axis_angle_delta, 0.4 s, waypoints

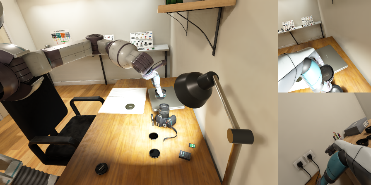R 460 -577 916, 88 32 -35, 39 -90 17, 119, tips 21 -14 152, 30 130 154, 6 130 155. L 762 302 930, 30 -11 -95, -14 -99 7, 42, tips 22 -15 153, 21 -99 154, 9 -56 78. Base. Camera 571 -462 1348, 7 88 -47, 99 -13 -9

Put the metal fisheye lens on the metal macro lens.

right position: 0.0 0.0 0.0; thumb: 0.0 0.0 0.0; index: 0.0 0.0 0.0
left position: -1.4 -5.0 0.7; rotation: -0.23 0.55 0.80 1.6; gripper: 2.7; thumb: 0.1 -1.3 -0.1; index: 0.1 1.2 -0.1; middle: 0.0 0.1 0.1
base: 0.0 0.0 0.0
